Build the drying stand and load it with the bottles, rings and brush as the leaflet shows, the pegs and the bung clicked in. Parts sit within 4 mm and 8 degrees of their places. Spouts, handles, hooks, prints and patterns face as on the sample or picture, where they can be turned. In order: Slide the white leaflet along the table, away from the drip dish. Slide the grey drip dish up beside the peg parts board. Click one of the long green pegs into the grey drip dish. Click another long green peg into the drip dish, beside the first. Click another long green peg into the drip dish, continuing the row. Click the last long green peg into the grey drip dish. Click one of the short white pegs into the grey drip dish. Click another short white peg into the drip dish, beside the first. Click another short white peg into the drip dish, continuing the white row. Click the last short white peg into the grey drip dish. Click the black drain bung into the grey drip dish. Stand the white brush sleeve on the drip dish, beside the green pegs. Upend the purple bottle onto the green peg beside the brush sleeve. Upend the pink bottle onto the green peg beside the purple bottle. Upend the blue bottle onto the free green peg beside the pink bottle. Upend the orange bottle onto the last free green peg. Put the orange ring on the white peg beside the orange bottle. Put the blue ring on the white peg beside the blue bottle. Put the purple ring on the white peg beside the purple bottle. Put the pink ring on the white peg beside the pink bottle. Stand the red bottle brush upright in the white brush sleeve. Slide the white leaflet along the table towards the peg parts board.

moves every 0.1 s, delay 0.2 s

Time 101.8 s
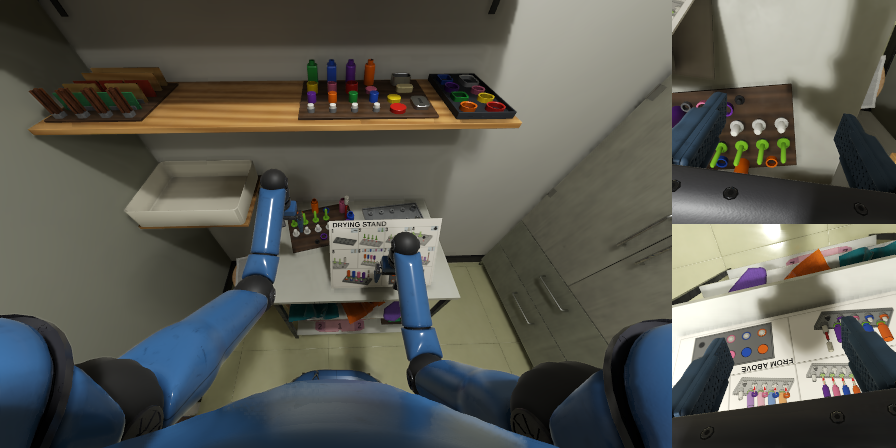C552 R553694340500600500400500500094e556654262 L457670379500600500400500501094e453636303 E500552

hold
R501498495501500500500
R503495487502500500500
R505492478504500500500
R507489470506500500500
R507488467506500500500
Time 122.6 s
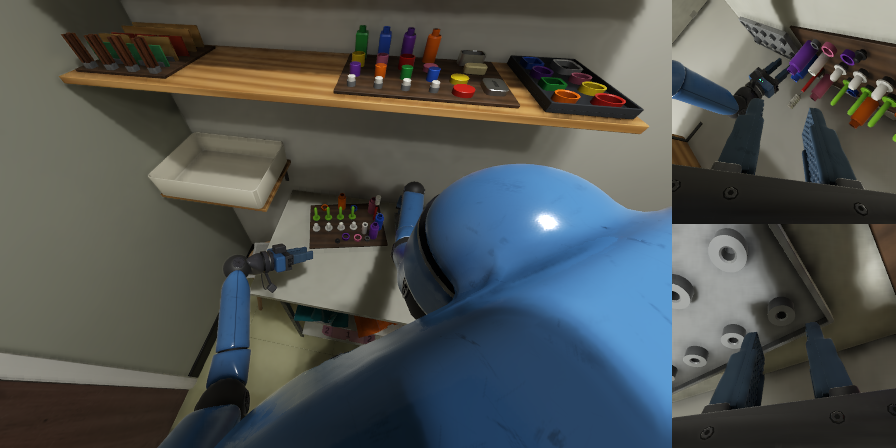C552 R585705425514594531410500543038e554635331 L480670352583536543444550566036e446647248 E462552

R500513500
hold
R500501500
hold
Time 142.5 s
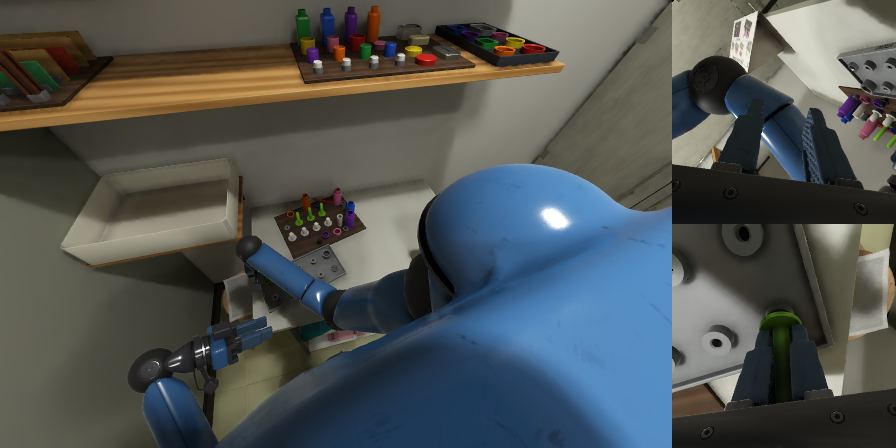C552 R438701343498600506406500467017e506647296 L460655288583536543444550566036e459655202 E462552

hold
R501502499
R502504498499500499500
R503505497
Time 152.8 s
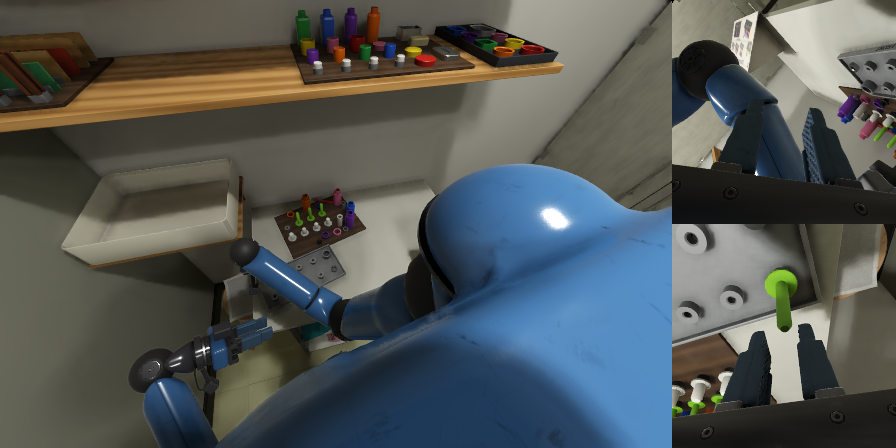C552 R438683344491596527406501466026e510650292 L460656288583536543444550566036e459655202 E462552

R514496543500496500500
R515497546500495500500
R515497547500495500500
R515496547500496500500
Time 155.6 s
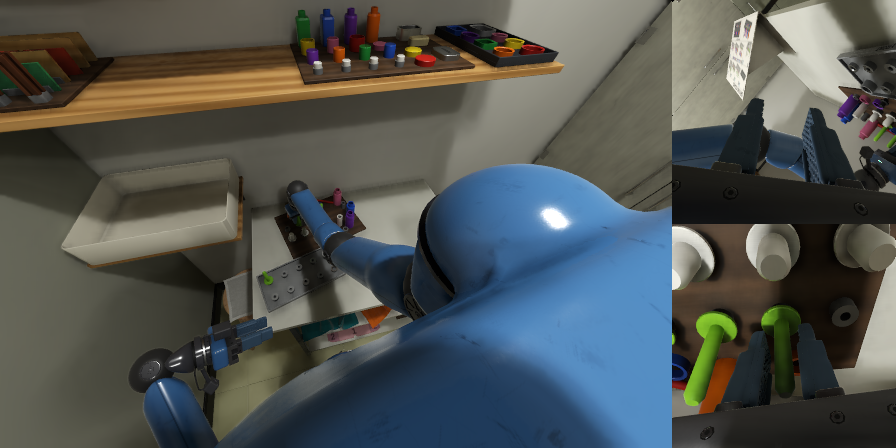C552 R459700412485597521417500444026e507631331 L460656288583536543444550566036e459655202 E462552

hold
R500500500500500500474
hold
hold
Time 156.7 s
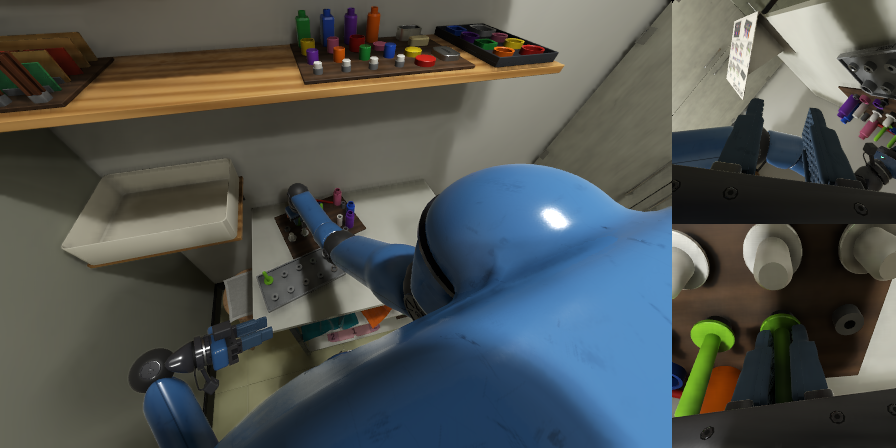C552 R459702412485597521417500444016e507630332 L460656288583536543444550566036e459655202 E462552

R500474494
R499473488
R497477476
R496482464
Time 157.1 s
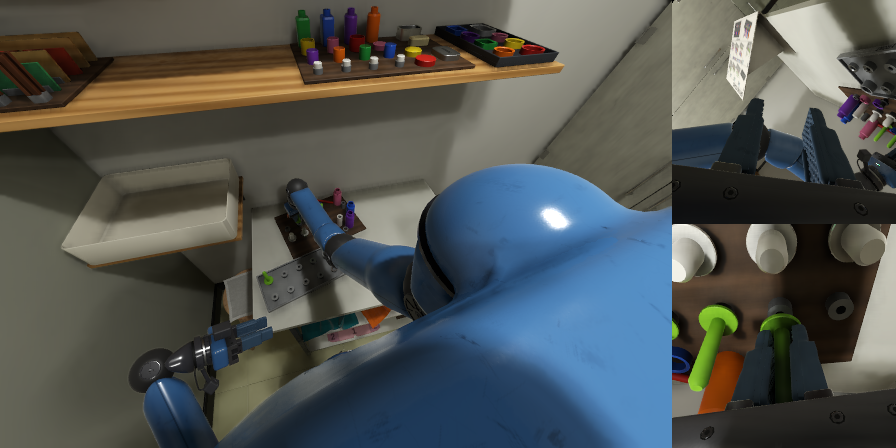C552 R459695411485597521417500444016e508632329 L460656288583536543444550566036e459655202 E462552

R495488456
R494493451
R493497449
R494499448
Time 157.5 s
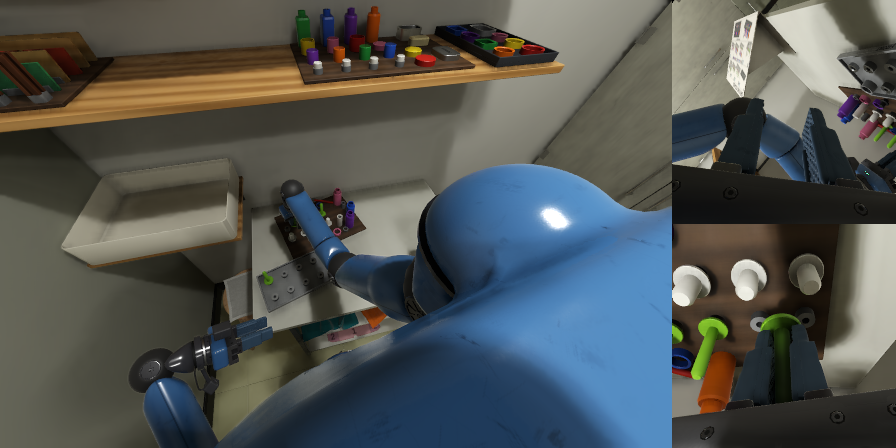C552 R458686397485597521417500444016e510641318 L460656288583536543444550566036e459655202 E462552

R494501449
R494502449
R493505449
R494508451
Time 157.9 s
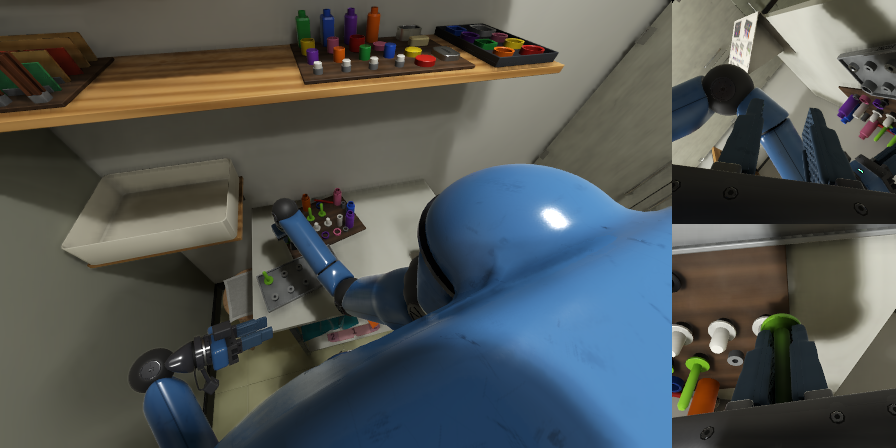C552 R455685374485597522417500444016e515648303 L460656288583536543444550566036e459655202 E462552

R495513459
R496517469
R498518482
R499516492
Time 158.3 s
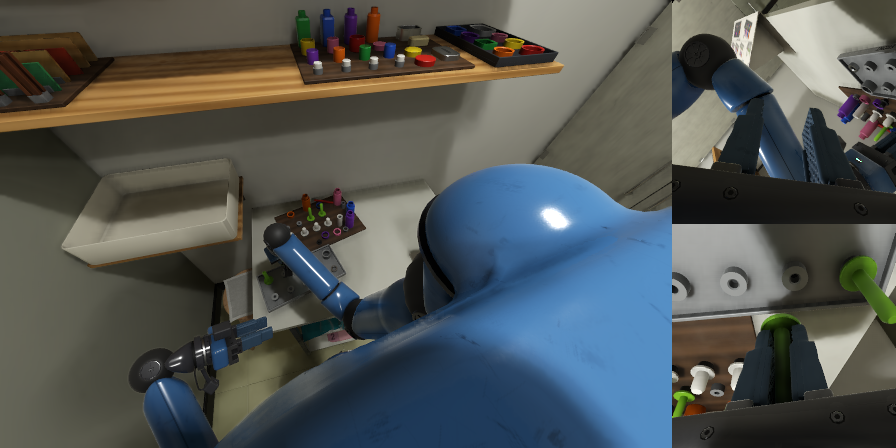C552 R452689353485597521417500444016e520652291 L460656288583536543444550566036e459655202 E462552

R500510497
hold
R500500500
hold
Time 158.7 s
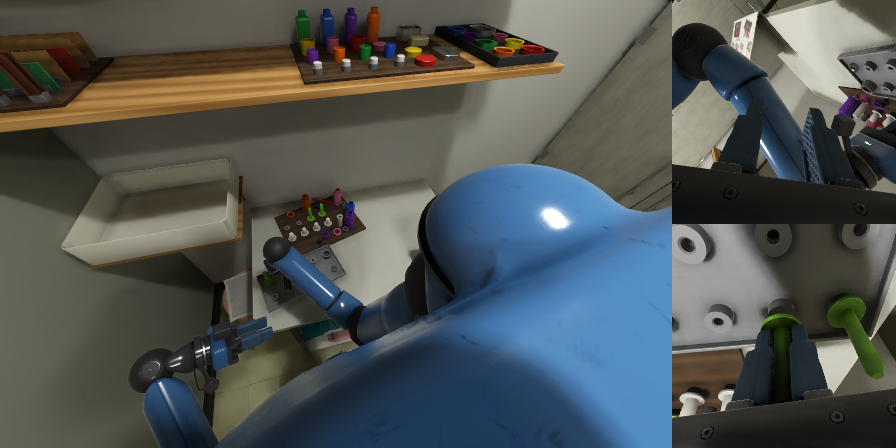C552 R452696348485597521417500444016e523653288 L460656288583536543444550566036e459655202 E462552

hold
R499503502
R498506503
R498508503
R499509501
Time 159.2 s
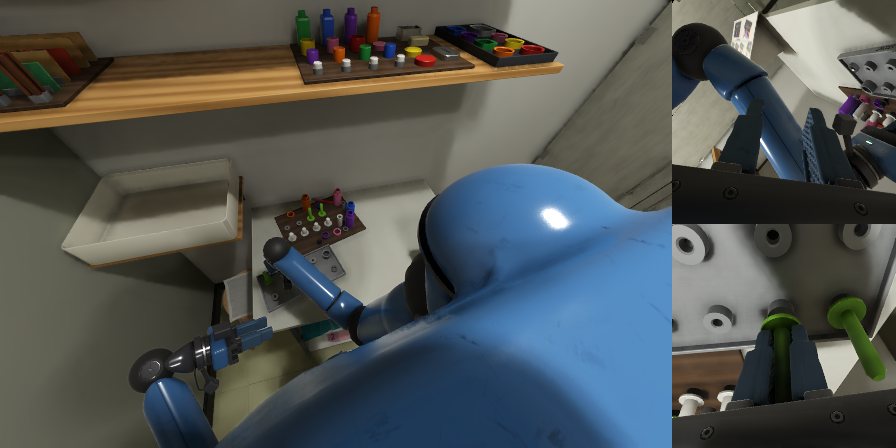C552 R451696348485597521417500444016e523653288 L460656288583536543444550566036e459655202 E462552

R500508500
R500509500
R502515499499501499500
R503521498498501498500
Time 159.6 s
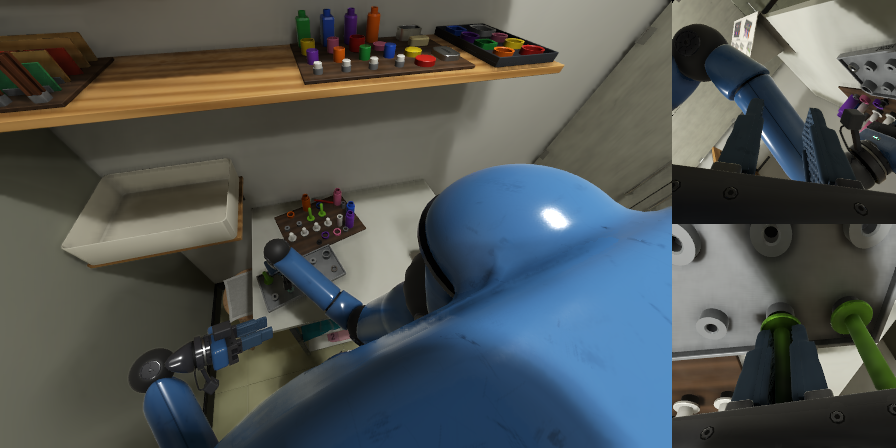C552 R451699349485597521417500444016e522653288 L460656288583536543444550566036e459655202 E462552

R504522498497500498500
R505526498497499497500
R505525497
R506526497497500496500
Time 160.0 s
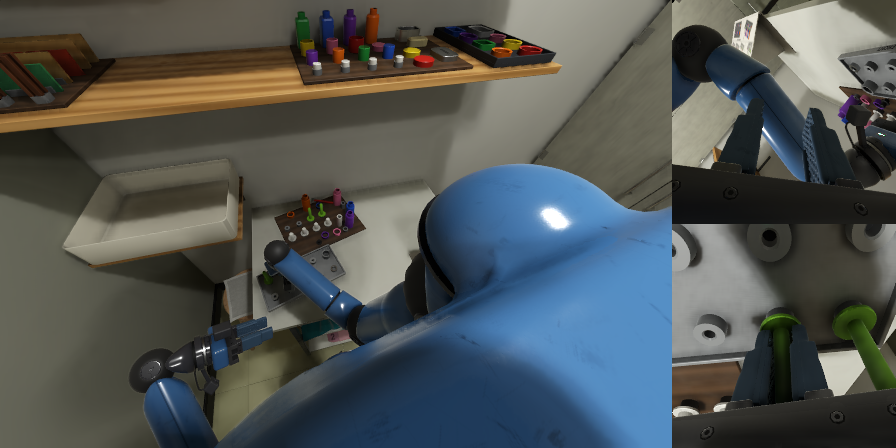C552 R450702350485597521417500444017e522653290 L460656289583536543444550566036e459655203 E462552

hold
hold
R504521498497500496500
R503514498498500497500
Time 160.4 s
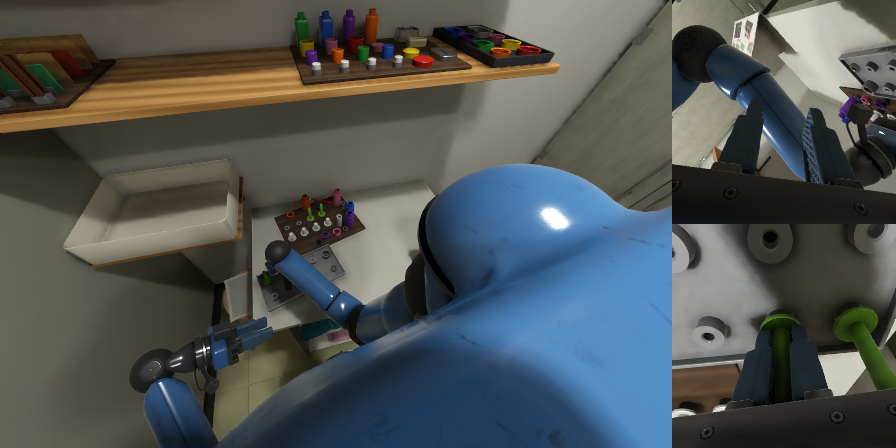C552 R450702351484596521417499444016e522653290 L459656289583536543444550566036e458655204 E462552

R502508499499500498500
R501503499
R501500499
R500498500500500499500
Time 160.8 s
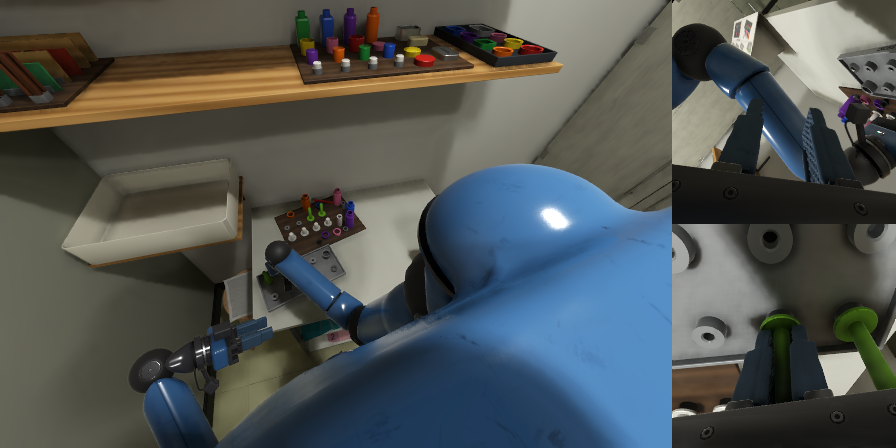C552 R451702349484596521417499444016e523653288 L460656288583536543444550566036e459655202 E462552

hold
hold
R500498500500500500510
hold
hold
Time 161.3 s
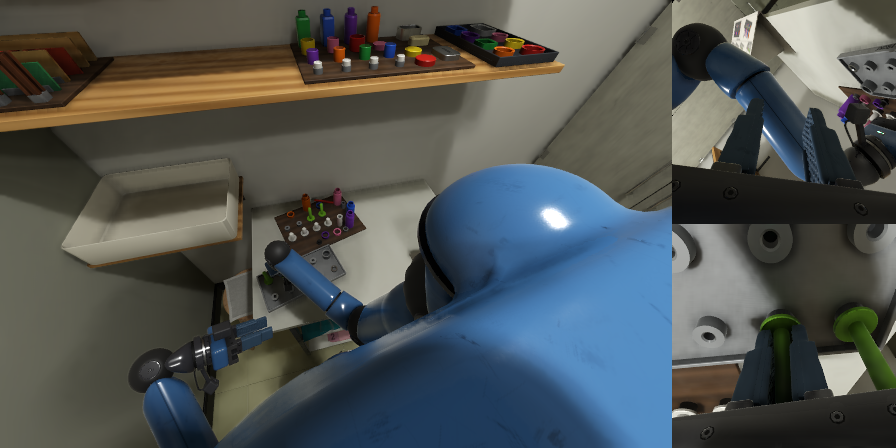C552 R451702349485597521417500444016e523653288 L460656288583536543444550566036e459655202 E462552

R501499499
R501494499
R500485500
R500476500
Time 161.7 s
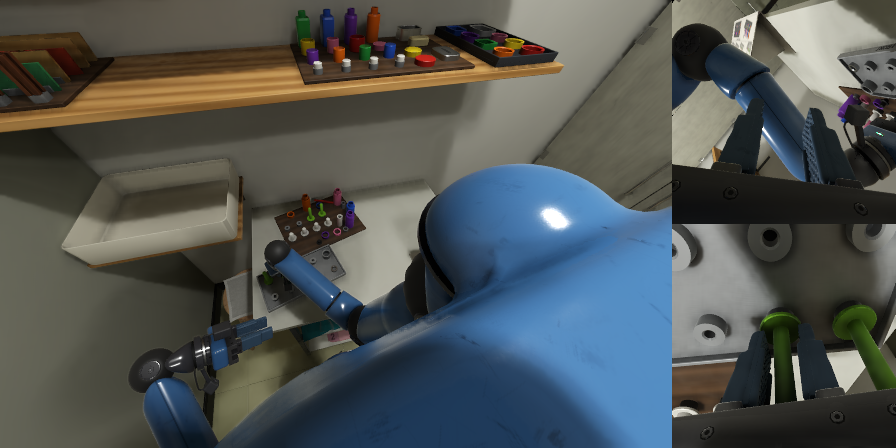C552 R451701349485597521417500444026e523653288 L460656288583536543444550566036e459655202 E462552

R500470500
R500469500
R501470502
R503475508
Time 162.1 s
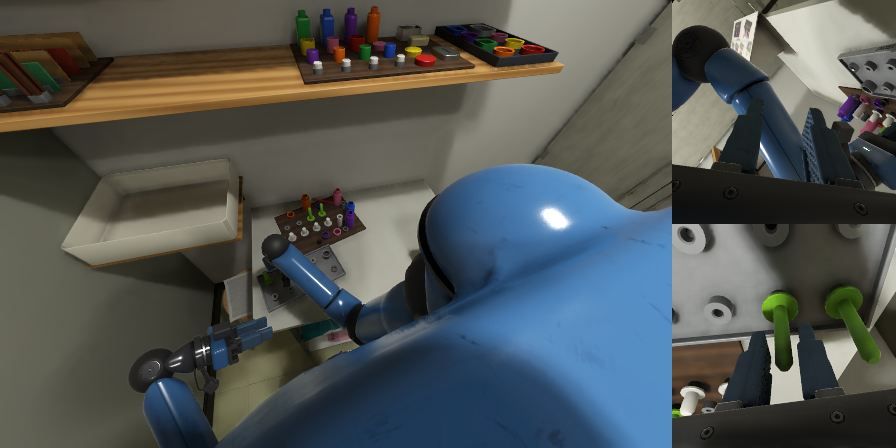C552 R451691349485597521417499444026e521653289 L460656288583536543444550566036e459655202 E462552

R505483518
R509490530
R513494542
R515496549
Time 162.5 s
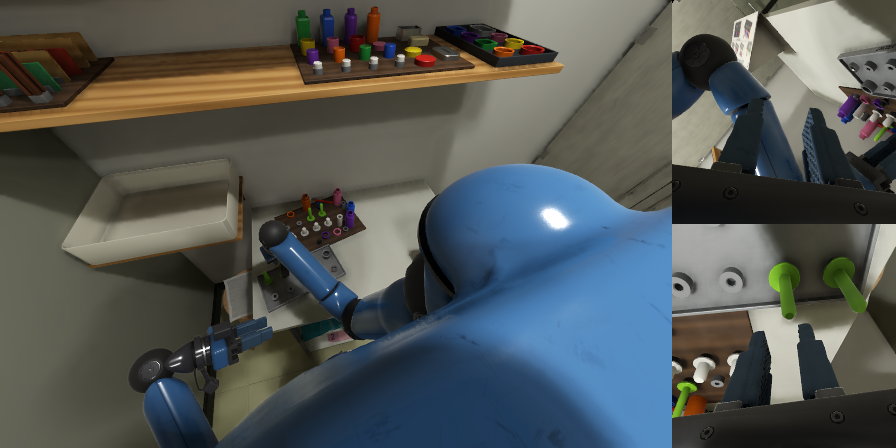C552 R452680353485597521417500444026e518652293 L460656288583536543444550566036e459655202 E462552

R516497551
R516497551
R516496551
R516496551
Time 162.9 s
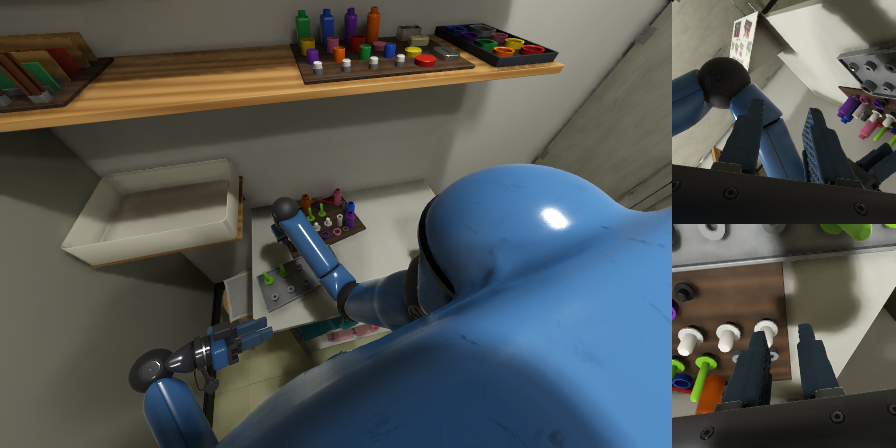C552 R458678374485597521417499444026e515648303 L460656288583536543444550566036e459655202 E462552

R516496551501500500500
R516496550
R515497548
R513499543
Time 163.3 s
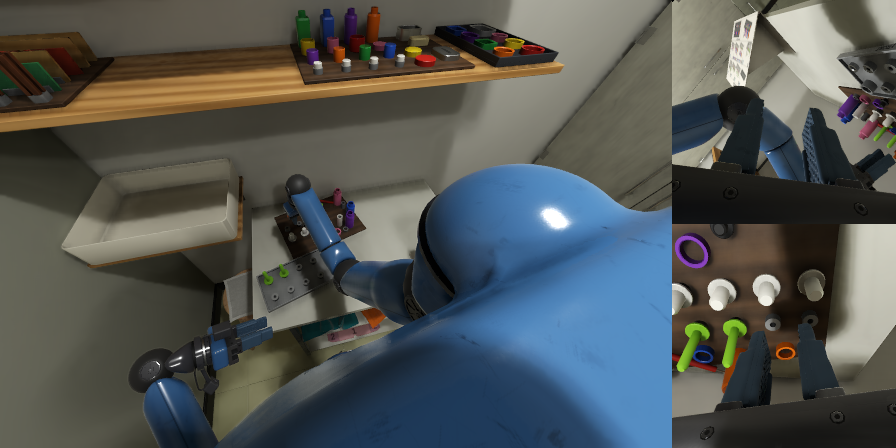C552 R466677397485597521417499444026e513642318 L460656288583536543444550566036e459655202 E462552

R510502534
R507507522
R504512511
R501511504
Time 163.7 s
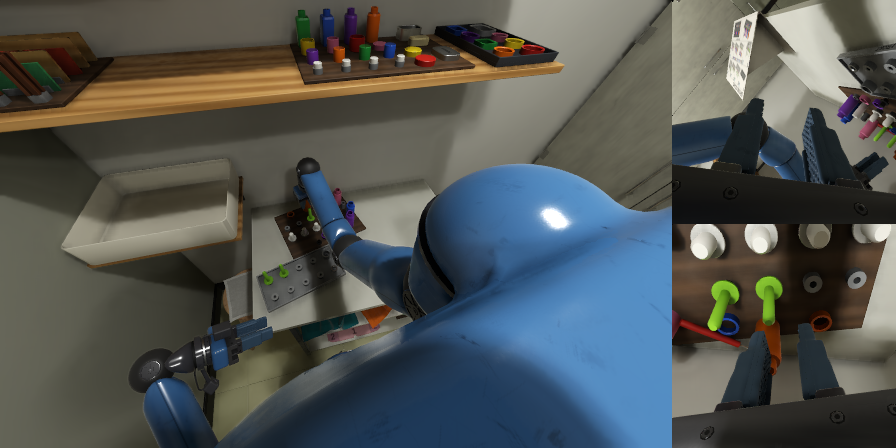C552 R471677416485597521417499444026e513633331 L460656288583536543444550566036e459655202 E462552

R500505501
hold
hold
hold
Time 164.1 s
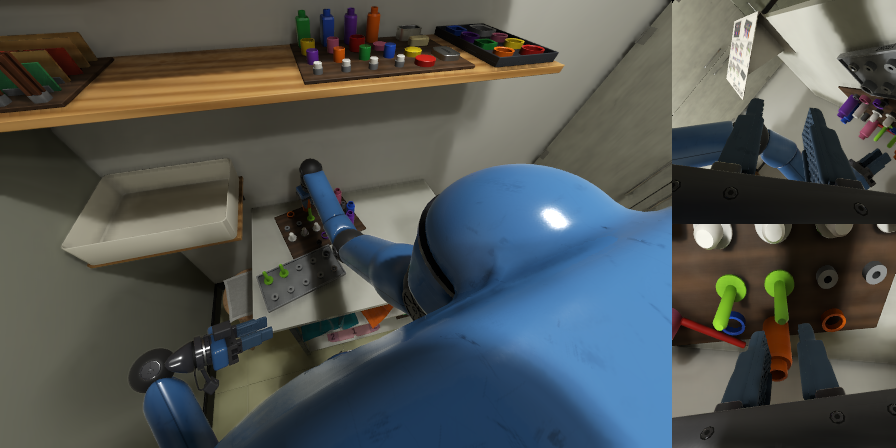C552 R473681419485597521417500444026e513631333 L460656288583536543444550566036e459655202 E462552

R499510500
R499520501
R499525500
R500526500
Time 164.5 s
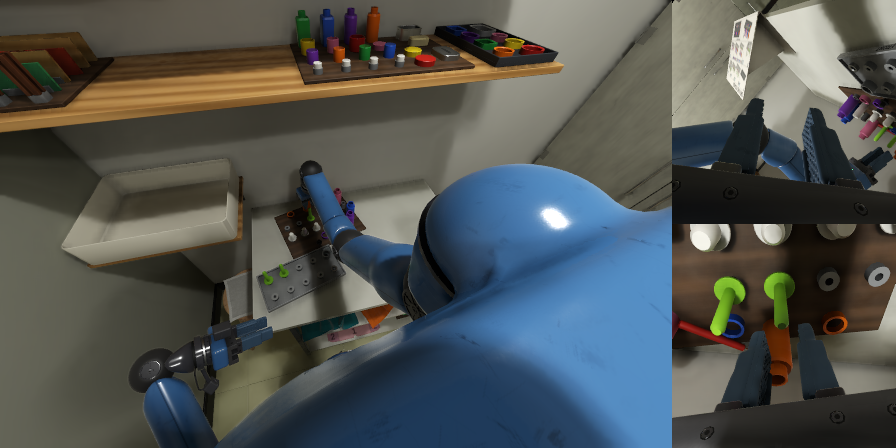C552 R472684419485597521417500444026e513631333 L460656288583536543444550566036e459655202 E462552

R500528500
R500526500
R500522499
R500517499
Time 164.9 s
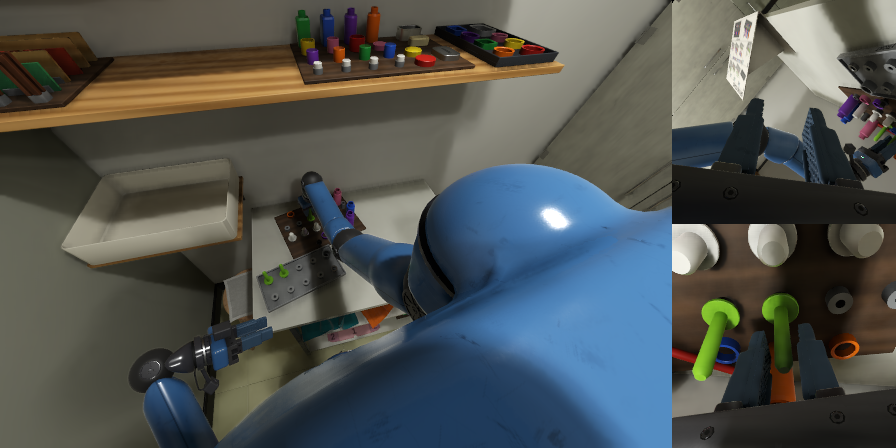C552 R472696419485597521417500444026e513631334 L460656288583536543444550566036e459655202 E462552

R500509500
hold
hold
R500499500500500500474
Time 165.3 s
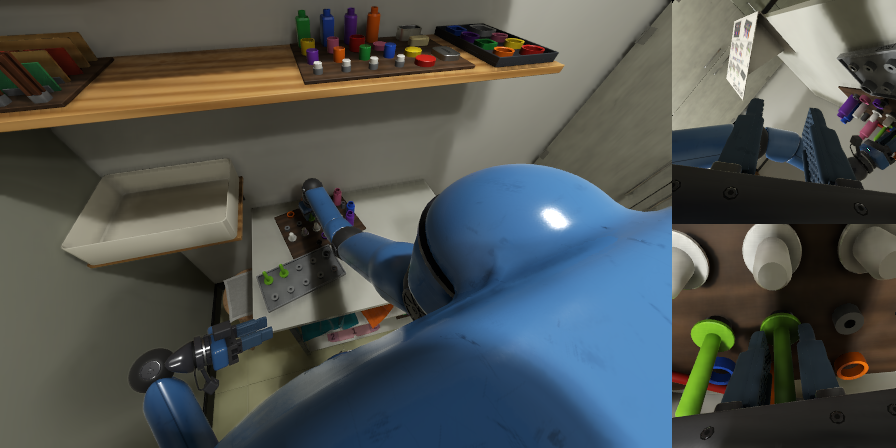C552 R472702419485597521417500444026e512630335 L460656288583536543444550566036e459655202 E462552

hold
R500500500
hold
hold
hold
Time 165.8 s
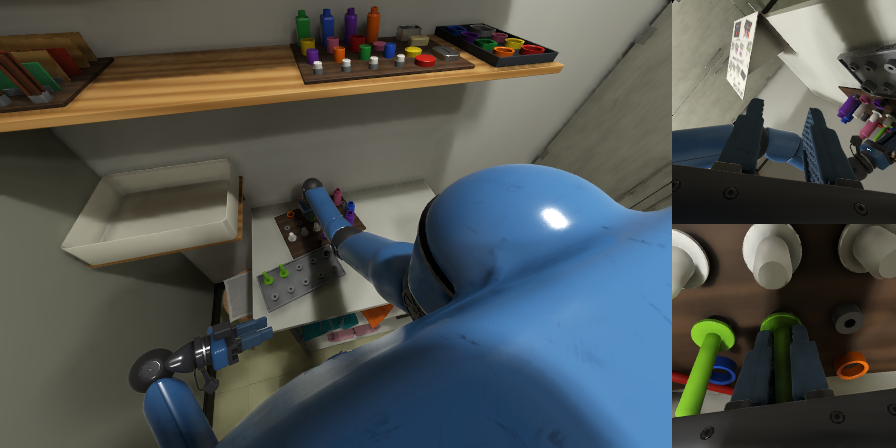C552 R472702419485597521417500444017e512630335 L460656288583536543444550566036e459655202 E462552

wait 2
R500490500
R500479499
R500474494
R499473488
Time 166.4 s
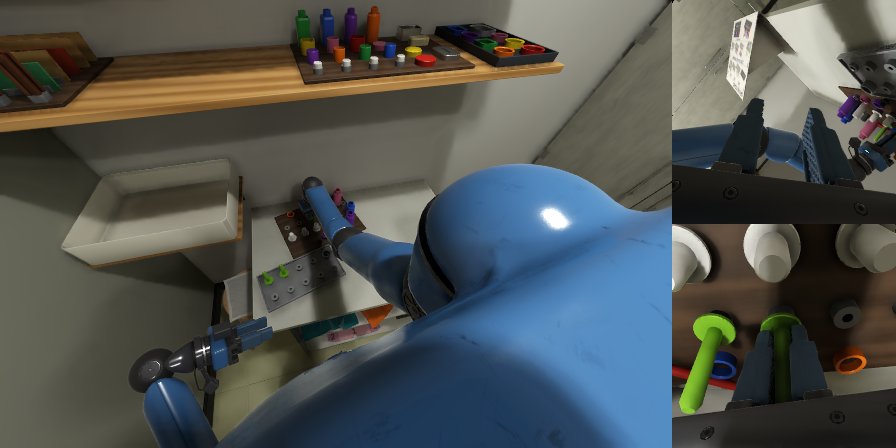C552 R472699419485597522417500444016e512630334 L460656288583536543444550566036e459655202 E462552

R497477477
R496482466
R495488457
R494493452
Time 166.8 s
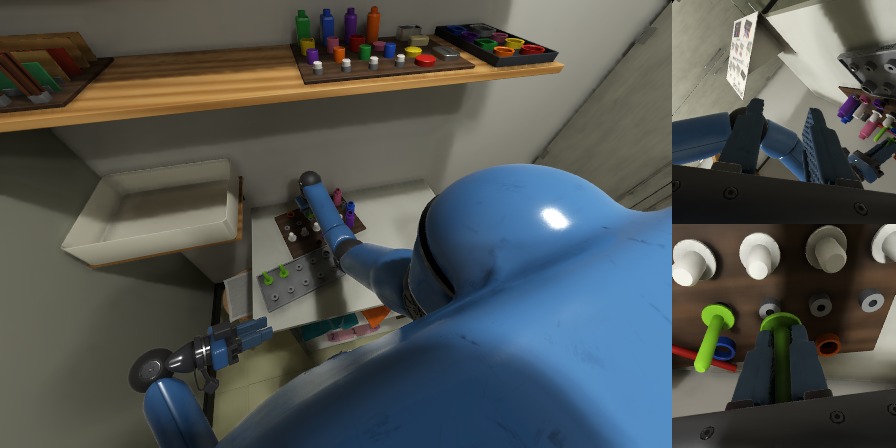C552 R471688411485597522417500444016e514635328 L460656288583536543444550566036e459655202 E462552

R494497449
R494499449
R494501449
R494503449
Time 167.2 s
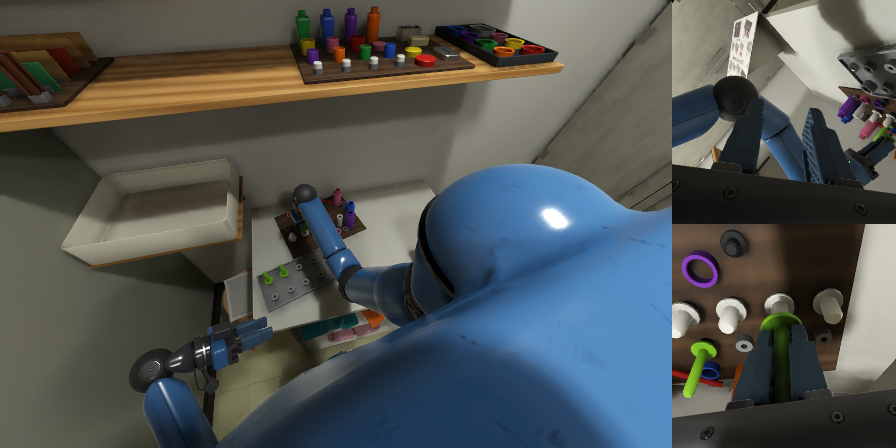C552 R469685390485596522417500444016e517645312 L460656288583536543444550566036e459655202 E462552

R493505450
R494508453
R495513460
R496518470
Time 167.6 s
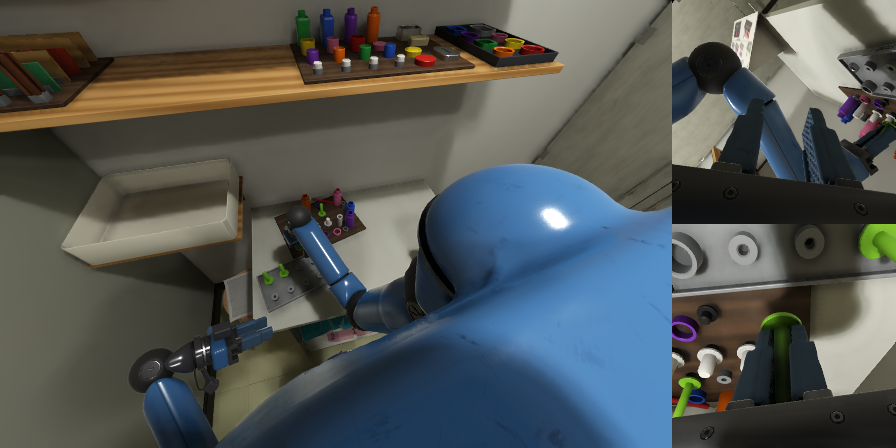C552 R466687368485597522417500444016e522652297 L460656288583536543444550566036e459655202 E462552

R498519482
R499516492
R499509497
R500503499
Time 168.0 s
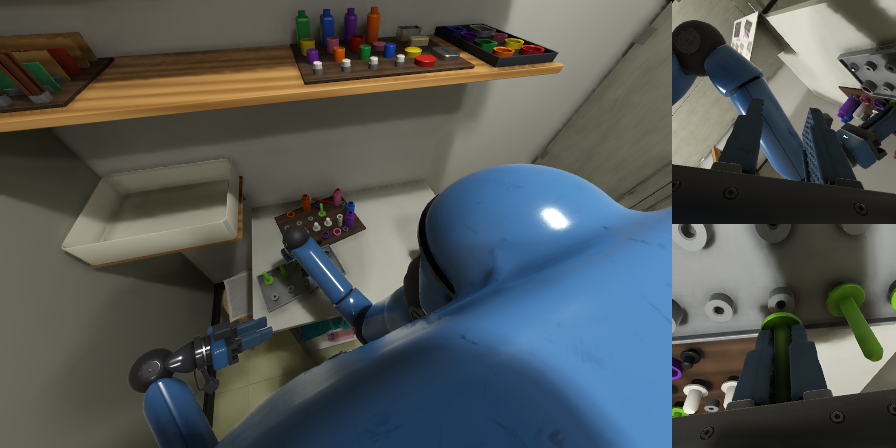C552 R465694357485597521417500444016e527654288 L460656288583536543444550566036e459655202 E462552

hold
hold
R500503501
R500507501
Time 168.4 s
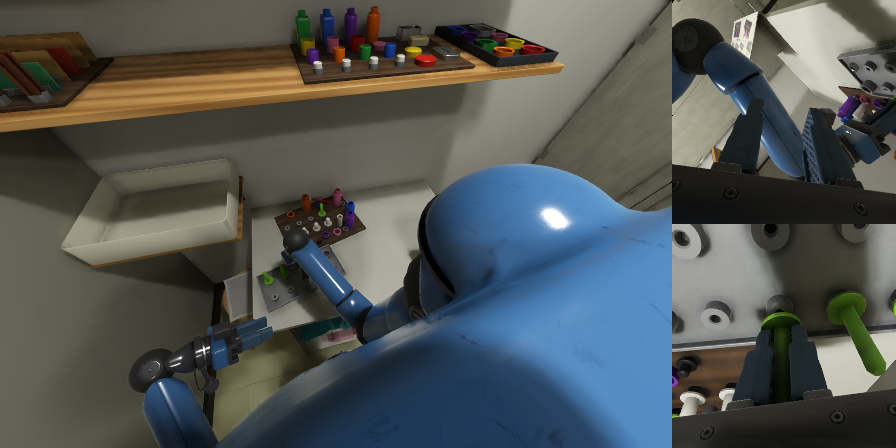C552 R465696356485597521417500444016e528654287 L460656288583536543444550566036e459655202 E462552

R500508501
R501508500
R501508500
R500509499
